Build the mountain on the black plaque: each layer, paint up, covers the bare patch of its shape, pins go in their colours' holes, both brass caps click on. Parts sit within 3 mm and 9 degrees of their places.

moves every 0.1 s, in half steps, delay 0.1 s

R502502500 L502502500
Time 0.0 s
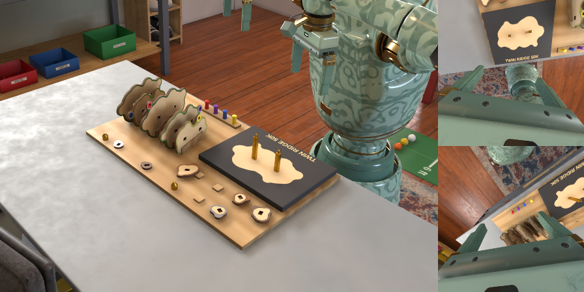C535 R512620576500600500539500408110e505576647 L552626502500600500461499592110e607588457

R502494502 L502496500e510474508
R504478502e510476502 L504480502e516454514
R506462502500500502500e516462502 L504460504500500502500e518442516
R504456502e518454500 L504454502e514442516
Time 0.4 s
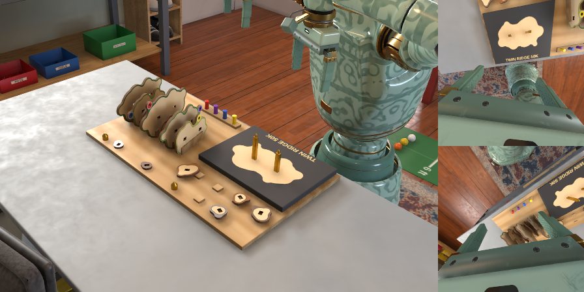C535 R512617576500600500539500408110e506574647 L553623502499600500461499592110e609584458

R502458500e518452500 L500458500e510442514
R498470500e514458500 L498470500e506448512
R496488500500500498500e508474500 Le504468508
R498502500 L498502500
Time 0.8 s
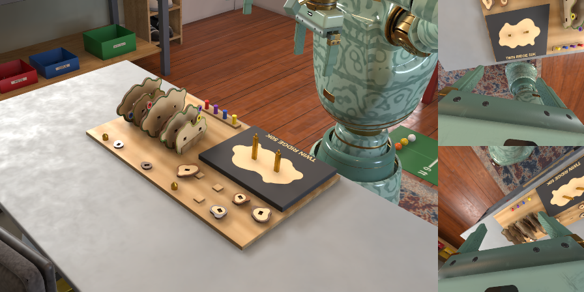C535 R512608576500600500539500408110e509565647 L553614502499600501461499592110e611572461

hold
L498502498500500500500
hold
L504500502
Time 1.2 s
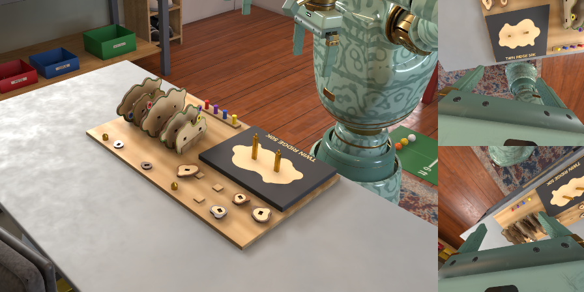C535 R512609576500600500539500408110e509565647 L552615501499600501461499592110e611572461

R500502500 B502501503
B505502508
B509503514
B513505520
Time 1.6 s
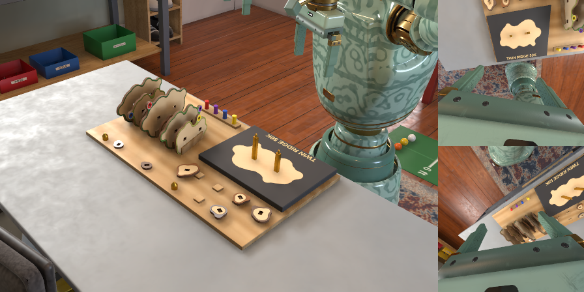C535 R511609573500600500541500409110e506565644 L553615499499600500459499591110e613572459

B517506526
B519508531
B521508534
B523509536
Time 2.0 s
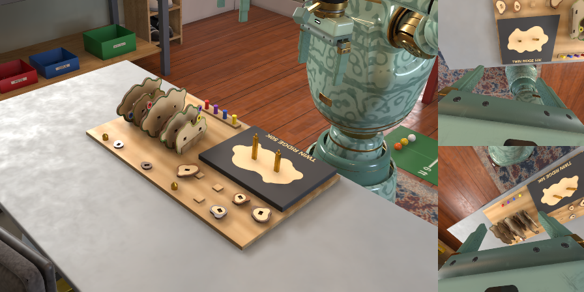C535 R508609559500600500547500412110e499565632 L555615489499600500453499588110e617572455

L500502500 B523509536
B522509535
B521508533
B519507530
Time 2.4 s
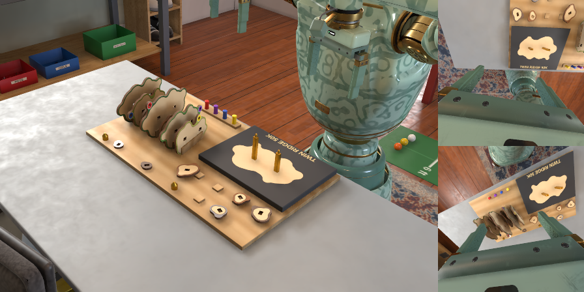C535 R505609540500600500556500417110e489565612 L559615475499600501444499583110e624572448

B516506525
B513505520
B509504514
hold
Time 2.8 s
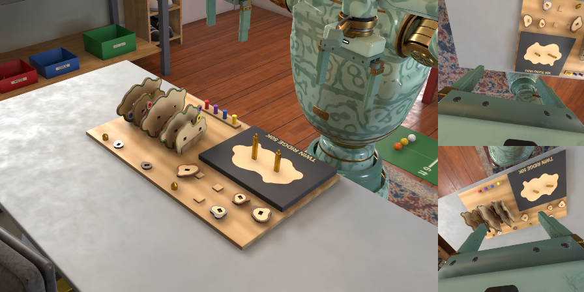C535 R505609527500600501562500421110e483565596 L563615466499600500438499579110e630572443

hold
hold
hold
hold
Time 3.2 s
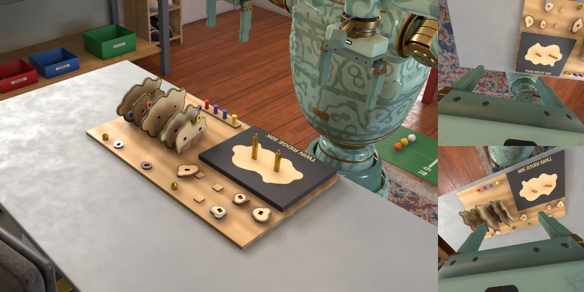C535 R505609527500600500562500422110e482565594 L563615466499600500438499578110e631572442

hold
hold
R494510504500514500500 L484506516508500506500
R482518506500534500460 L464510530520502512500
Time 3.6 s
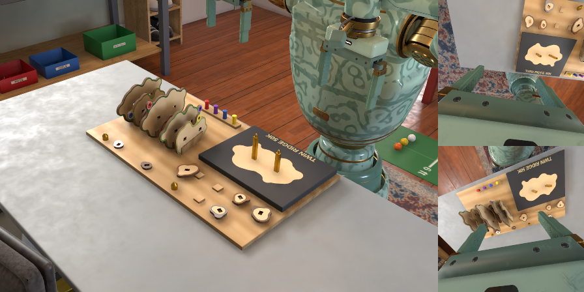C535 R504609527500600500559500420110e482566594 L562615466498600502438497578110e631573442

R468532508500558500460 L435516553536504520500
R458542509498578500460 L413518573548506531500
R450546511498590502460 L401520583554506535500
R450546513500592502460 L399516585556506537500
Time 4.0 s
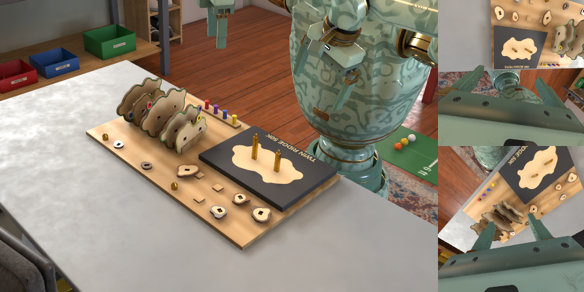C535 R497616528500600500520500402054e480569597 L548618477483595528443468576110e626578439

R452546513500592500483 L399514585558506537500
R452548513498592500500 L405512579556504535500
R450548513498592500500 L427510561544504529500
R450546513498592500500 L451506539530502520500e476534498
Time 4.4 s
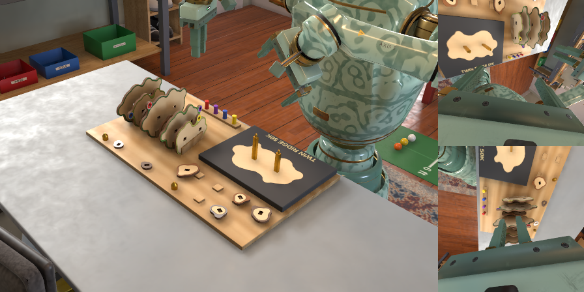C535 R485627531500600499447499415022e475579603 L527621495464569563460427556110e614595436

R452544513498592502500 L476502520
R452546513500592502500 L492502508506500504500
R452548511500592500500
R452546511498592500500
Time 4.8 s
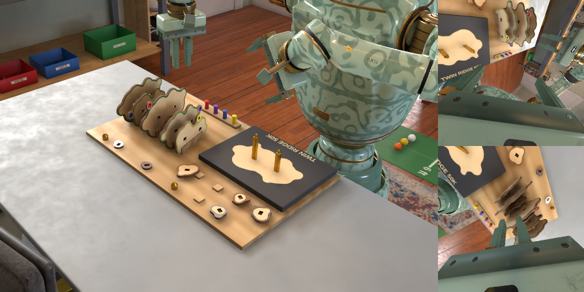C535 R476635533499600499409499459022e473584605 L523621497461562568464422551110e612596436

R450546511498590500500
R452546513498590500500
R454550511498586500500
R460552509498574500500
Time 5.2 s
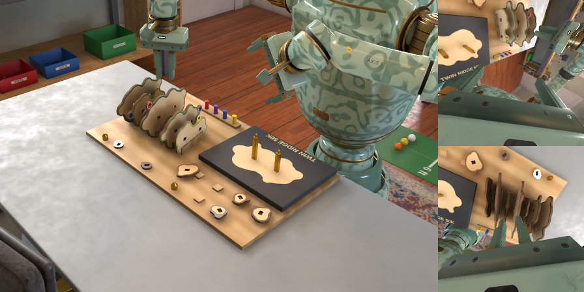C535 R466644536499600499403499523022e471592608 L523621497461562568464422551110e612597436

R474548508498548500500
R488538504500524500500
R498522502500508502500
hold
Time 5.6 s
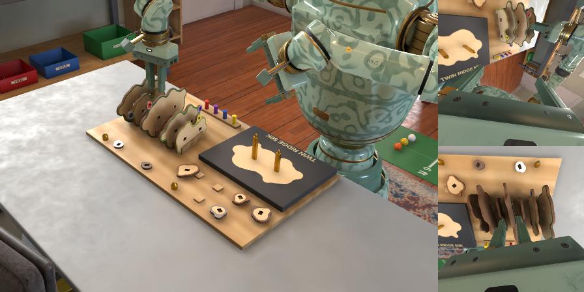C535 R461653537499600499414500552022e470598609 L523621497461562568464422551110e612597436

hold
hold
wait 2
L502502502
hold
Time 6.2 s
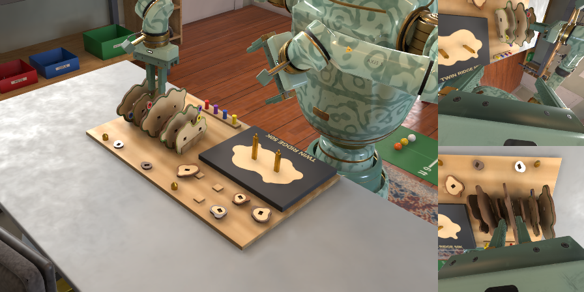C535 R461654537498600498414499552022e470599609 L523621497461562568464422551110e612597436

L502502502
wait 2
R502510500
R502522500
R502538502498500500500
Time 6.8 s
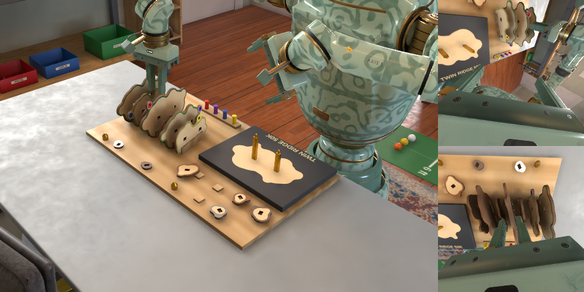C535 R461654537498600498414499552022e470599609 L524621497461562568464422551110e612597436

R502548502
R502542502
R502530502500500500478
hold
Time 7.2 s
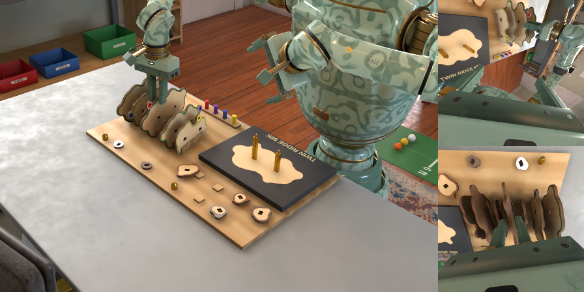C535 R461662537499600498414500552022e470603610 L523621497461562568464422551110e612597436

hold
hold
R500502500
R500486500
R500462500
